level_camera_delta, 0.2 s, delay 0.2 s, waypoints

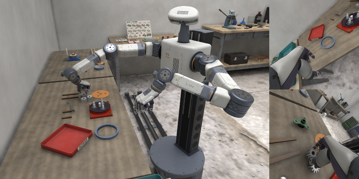R -377 672 1317, 0 100 0, 54 0 84, 18, tips 15 24 124, 16 69 125, 7 45 63, -10 43 56, -22 41 51. L 39 542 856, 0 100 0, 97 0 23, 33, tips 15 -14 124, 15 -79 125, 6 -44 74, -9 -40 66, -21 -39 59. Base. Camera 705, 0 44 90, 100 1 0

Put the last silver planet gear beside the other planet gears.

R500508500499499500485t502516496i502484496m500500501r500500500l500500500 L500501500500500500501t500500500i500500500m500500500r500500500l500500500 B500500500
